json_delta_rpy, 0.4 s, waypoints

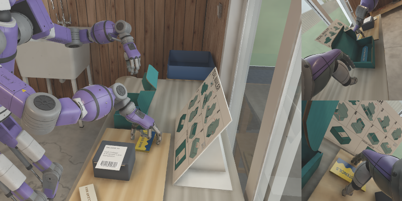R 590 -33 26, 3 0 -100, 99 -13 3, 88, tips 15 -5 124, 24 98 125, 6 98 125, -10 40 66. L 468 357 157, 0 0 -100, -61 79 0, 29, tips 15 -25 124, 24 -69 125, 6 -69 125, -10 -40 66. Base. Camera 700 -872 646, -9 88 -47, 99 11 1

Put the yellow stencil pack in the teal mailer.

{"right": {"position": {"x": 0.1, "y": 0.2, "z": -0.8}, "rotation": {"roll": 0.0, "pitch": -0.1, "yaw": 0.0}, "grip": 0.67, "thumb": {"thumb_x": -0.1, "thumb_y": 14.1, "thumb_z": 0.8}, "index": {"index_x": -0.1, "index_y": -13.3, "index_z": 0.1}, "middle": {"middle_x": 0.0, "middle_y": -12.4, "middle_z": 0.0}, "ring": {"ring_x": 0.0, "ring_y": 0.0, "ring_z": 0.1}}, "left": {"position": {"x": 0.0, "y": 0.1, "z": -0.1}, "thumb": {"thumb_x": 0.1, "thumb_y": -0.3, "thumb_z": -0.1}, "index": {"index_x": -0.1, "index_y": -0.3, "index_z": 0.0}, "middle": {"middle_x": 0.0, "middle_y": -0.3, "middle_z": 0.0}, "ring": {"ring_x": 0.0, "ring_y": 0.0, "ring_z": -0.5}}, "base": {"forward": 0.0, "left": 0.1, "turn_left": 0.0}}
